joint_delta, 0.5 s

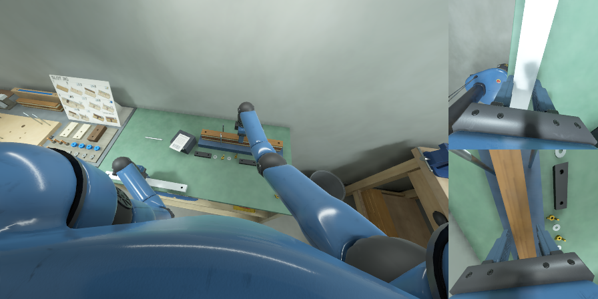R joints -21 43 46 0 -90 -68, 633 -2 109, 0 0 -100, -100 1 0, 54. L joints 54 1 95 0 -96 -144, 294 510 18, 0 0 -100, 100 0 0, 40. Torso joints 804. Base. Camera 96 12 854, 50 9 -86, 17 -99 0

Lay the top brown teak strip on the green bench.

R501501498500501499476 L500499498500502500515 B500500500
